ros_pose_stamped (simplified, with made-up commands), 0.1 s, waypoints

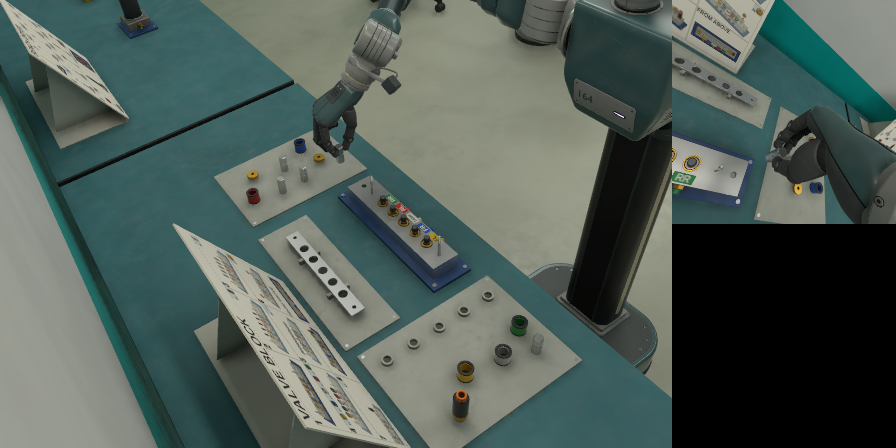R 485 -305 943, 0 -1 -100, 99 -17 0, 10, tips 15 32 124, 23 58 126, 6 57 126, -10 42 58, -22 41 52. Base. Camera 957 577 1733, -31 -63 -71, -84 54 -11
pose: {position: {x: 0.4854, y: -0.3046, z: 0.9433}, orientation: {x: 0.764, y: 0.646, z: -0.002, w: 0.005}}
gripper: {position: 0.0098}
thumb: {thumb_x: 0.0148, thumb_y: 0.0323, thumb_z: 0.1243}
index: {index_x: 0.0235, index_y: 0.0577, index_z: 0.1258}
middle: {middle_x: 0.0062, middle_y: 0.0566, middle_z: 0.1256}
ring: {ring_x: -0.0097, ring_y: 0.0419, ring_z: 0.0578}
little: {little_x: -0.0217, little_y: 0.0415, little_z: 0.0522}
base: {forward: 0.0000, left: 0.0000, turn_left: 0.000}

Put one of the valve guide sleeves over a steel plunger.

pose: {position: {x: 0.4797, y: -0.2711, z: 0.9431}, orientation: {x: 0.749, y: 0.662, z: -0.002, w: 0.002}}
gripper: {position: 0.0000}
thumb: {thumb_x: 0.0150, thumb_y: 0.0402, thumb_z: 0.1225}
index: {index_x: 0.0227, index_y: 0.0540, index_z: 0.1247}
middle: {middle_x: 0.0061, middle_y: 0.0536, middle_z: 0.1239}
ring: {ring_x: -0.0097, ring_y: 0.0420, ring_z: 0.0577}
little: {little_x: -0.0214, little_y: 0.0415, little_z: 0.0520}
base: {forward: -0.0008, left: -0.0006, turn_left: -0.001}
